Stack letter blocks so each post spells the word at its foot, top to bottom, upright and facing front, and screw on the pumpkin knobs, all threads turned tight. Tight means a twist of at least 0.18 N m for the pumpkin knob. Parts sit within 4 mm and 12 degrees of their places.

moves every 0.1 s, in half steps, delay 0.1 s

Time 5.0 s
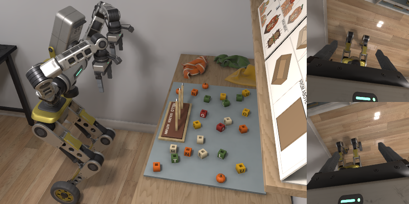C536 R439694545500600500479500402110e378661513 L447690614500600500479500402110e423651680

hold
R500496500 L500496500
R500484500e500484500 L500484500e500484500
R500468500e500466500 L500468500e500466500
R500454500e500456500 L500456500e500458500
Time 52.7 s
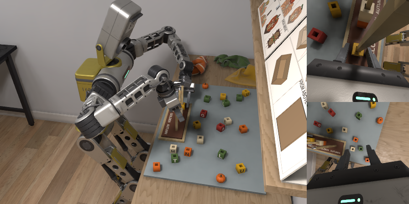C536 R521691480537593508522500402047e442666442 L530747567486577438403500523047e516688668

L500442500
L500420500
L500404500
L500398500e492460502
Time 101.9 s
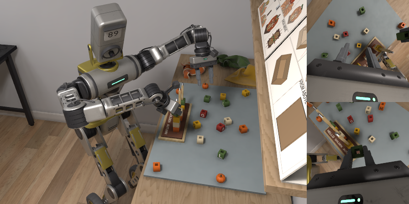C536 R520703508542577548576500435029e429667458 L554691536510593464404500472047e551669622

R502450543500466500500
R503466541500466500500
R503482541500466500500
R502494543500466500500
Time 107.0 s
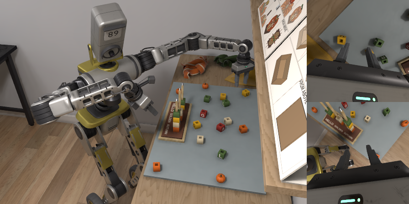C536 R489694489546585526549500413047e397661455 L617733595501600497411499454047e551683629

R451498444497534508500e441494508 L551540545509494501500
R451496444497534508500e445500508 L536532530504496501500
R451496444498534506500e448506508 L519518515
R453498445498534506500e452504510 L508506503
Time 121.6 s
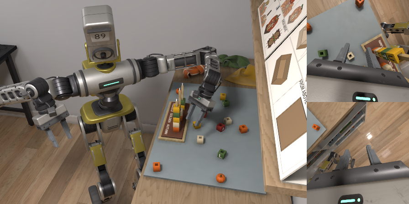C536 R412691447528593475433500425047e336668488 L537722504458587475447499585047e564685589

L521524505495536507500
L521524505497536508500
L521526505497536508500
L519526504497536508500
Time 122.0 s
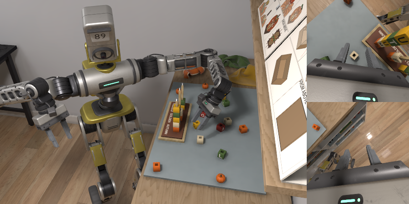C536 R412691447528593475433500425047e336668488 L542728505446583487476499597047e565686584

L519526504499536509500e501498464
L521526505499536509500e501498457
L522526503499534509500e499500456
L521528505500534507500e498510457
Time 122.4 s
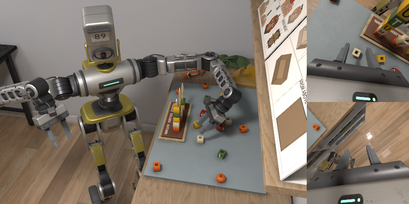C536 R412691447528593475433500425047e336668488 L547734506438579502503499600047e565686575

L517526504499528504500e499512460
L513522502499520504500e497506469
L509512501501512503500
L502502501
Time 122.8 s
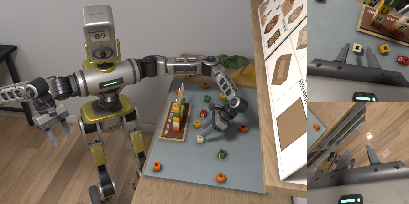C536 R412692447528593475433500425047e336668488 L550739506437576512519500598047e564688568

hold
hold
L491520503
L482540505
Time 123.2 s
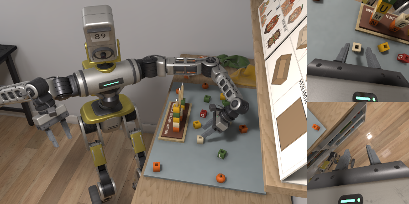C536 R412691447528593475433500425047e336668488 L549739506437576513519500598047e564688569

L482544505
L486540503498500499500
L489536502
L494530501
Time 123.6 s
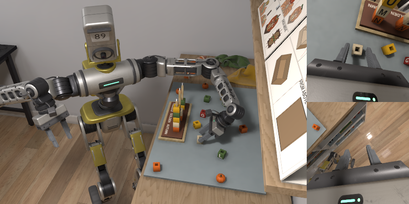C536 R412691447528593475433500425047e336668488 L545749508437577512519500598047e564691569

L497518501
hold
hold
L500498500500500500460
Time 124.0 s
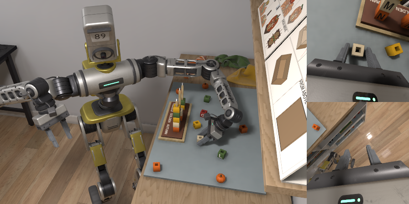C536 R412691447528593475433500425047e336668488 L545752508437577512519500598047e564692569

L500498500500500500460
L500500500500500500460
L500500500500500500490
L500500500500500500490
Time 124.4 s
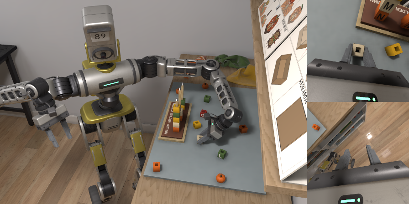C536 R412691447528593475433500425047e336668488 L545752508437577512519500598029e564692569

L500500500500500500490
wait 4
L500482500
L500462500
L500446500
L500438500e499476504
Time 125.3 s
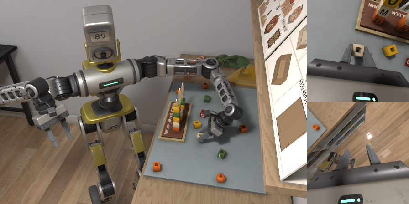C536 R412691447528593475433500425047e336668488 L545742508437577512519500598029e565690571

L500444500
L500460500
L500480500
hold
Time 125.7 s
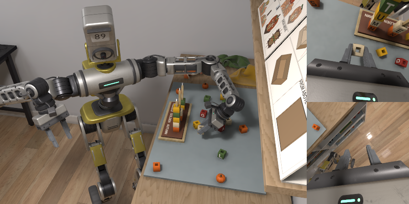C536 R412691447528593475433500425047e336668488 L545735508437577512519500598029e564687571

hold
hold
B500500505
B500500514
B500500525
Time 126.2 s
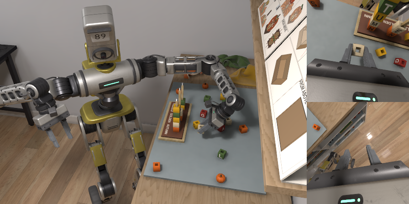C536 R416691446529593476436500424047e337668486 L547735511437577511517500599029e564687574

R503500499 L502500501 B500500534
L501500503 B500500543
L501500503 B500500551
B500500558
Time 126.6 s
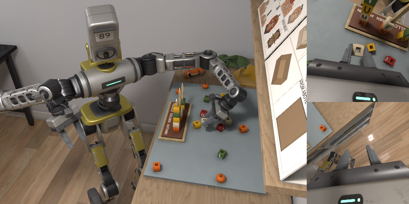C536 R431691445531593479445500416047e349668474 L553735525436577503505500600029e563687591

B500500564
R502500501 B500500570
L502500501 B500500574
B500500577
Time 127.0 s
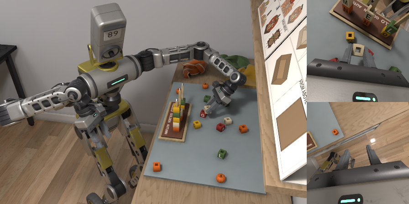C536 R461691448535593487467500406047e371668458 L560735555437577487480500598029e555687617

B500500578
B500500578
B500500577
B500500574
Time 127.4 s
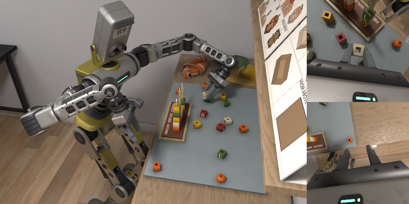C536 R489691458537593496491500400047e400668446 L560735586442577472457500590029e540687645

B500500570
B500500566
B500500560
B500500552
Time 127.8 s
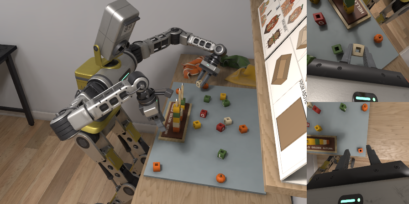C536 R510691471537593504510500401047e426668441 L554735610449577462440500580029e522687665

R498500499 B500500544
L499500497 B500500536
B500500527
B500500517
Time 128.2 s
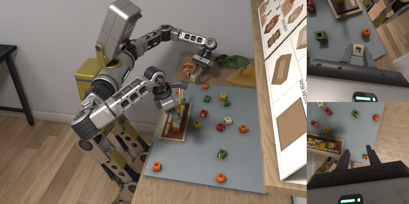C536 R520691479537593507520500402047e441668441 L549735622453577457433500574029e510687675

R499500497 L501500498 B500500507
hold
R498500499
hold
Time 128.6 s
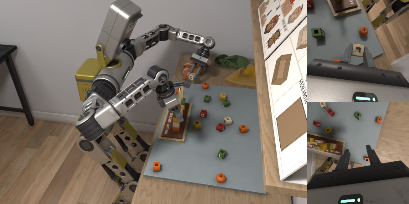C536 R520691479537593508521500402047e442668441 L549735622453577456432500574029e509687675

hold
hold
L496490488500490500500
L492480473500480500500
L490470462500472500500
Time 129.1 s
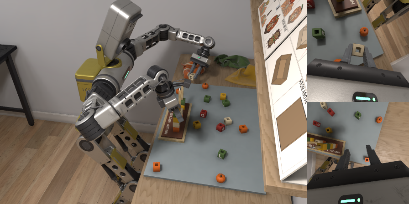C536 R520691479537593508521500402047e442668441 L548733619456577453427500568029e507687677

L488466455500464500500
L487464452500462500500
L488464455498464499500
L488464455497464501500
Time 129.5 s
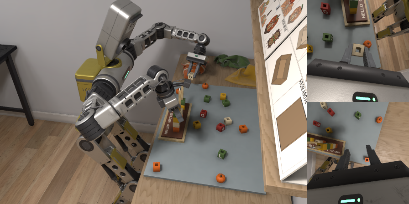C536 R520691479537593508521500402047e442668441 L546726610469577444413500549029e502686681

L488464455499462502500
L489464453500462500500
L489464453500464500500
L488466455500464500500
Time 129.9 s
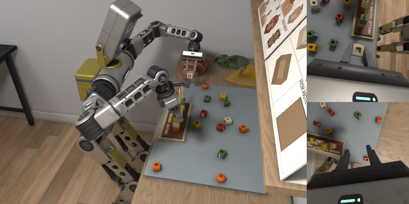C536 R520691479537593508521500402047e442668441 L543718599488577437402500519029e498685683

L488466455500462500500e494486501
L488466455499462502500e499482497
L488466455499464502500e503478495
L488466455499464502500
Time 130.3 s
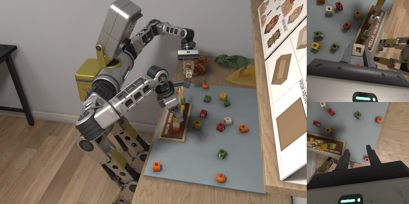C536 R520691479537593508521500402047e442668441 L540710589506577436400500490029e498681683

L488466455500462500500
L488468455500462500500
L488470455499464502500
L489474456499464502500
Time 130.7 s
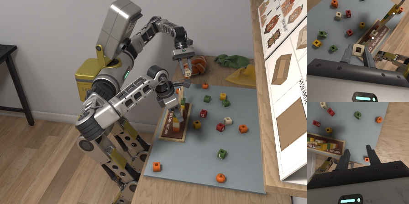C536 R520691479537593508521500402047e442668441 L537703579524577441407500463029e502674679

L488478455500462500500
L488482455500462500500
L486484456499462502500
L486486456497462501500e520434436
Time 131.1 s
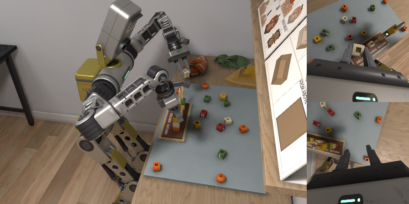C536 R520691479537593508521500402047e442668441 L534698569540577450421500438029e509662668

L488486458498462499500
L486484456500464500500
L486486456499464502500
L486490456499462502500
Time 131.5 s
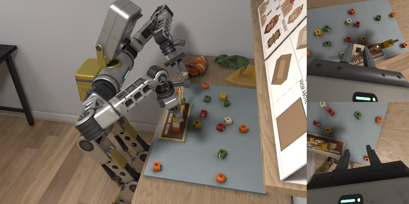C536 R520691479537593508521500402047e442668441 L532695560551576461439501421029e512648651

L486494456500462500500
L486498456500462500500
L488500458498464499500
L488502465497472501500e485472424
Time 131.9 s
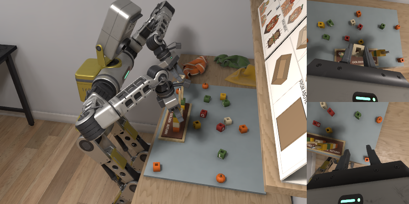C536 R520691479537593508521500402047e442668441 L528695549561576479468500405029e511638629

L491502474499480502500
L496502488500488500500
hold
hold
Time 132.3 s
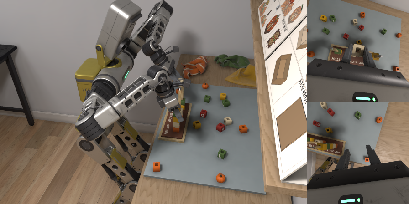C536 R520691479537593508521500402047e442668441 L527695546563576486478500403029e509635622

hold
L500510500
L498522499
L497528501
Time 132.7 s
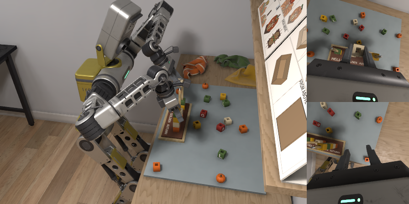C536 R520691479537593508521500402047e442668441 L527697546563576485477500403029e510636621

L499528502
L500532500501500503500
L500538500
L497554501
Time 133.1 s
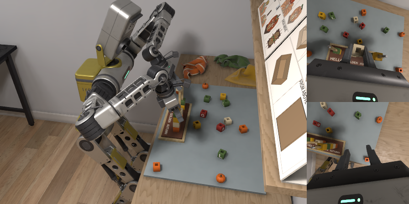C536 R520691479537593508521500402047e442668441 L527704546563577485477500403029e512638619

L497570501e514516473
L497578501
L498578499
L497570501
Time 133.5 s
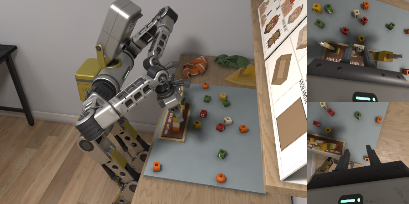C536 R520691479537593508521500402047e442668441 L527718546563577485477500403029e516643612

L497556501
L497542501
L497530501
L497516501
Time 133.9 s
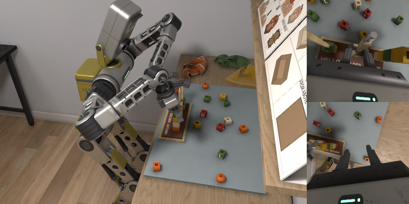C536 R520691479537593508521500402047e442668441 L527730546563577485477500403029e519648608

hold
hold
L499500502500500500518
hold
